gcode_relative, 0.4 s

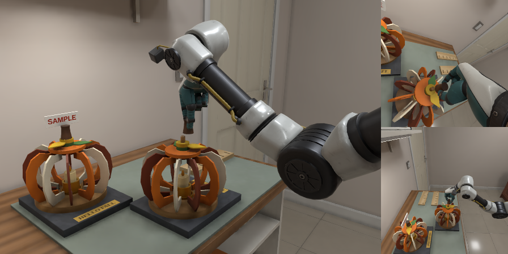R 555 -454 241, 0 0 -100, 67 -74 0, 8, tips 15 30 124, 15 63 126, 7 45 64, -10 42 57, -22 42 52. Base. Camera 185 182 422, 48 -84 -25, -87 -50 1

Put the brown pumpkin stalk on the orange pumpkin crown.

G91 G1 X3.7 Y8.6 Z-1.8 A0.0 B0.0 C0.0 S0.0
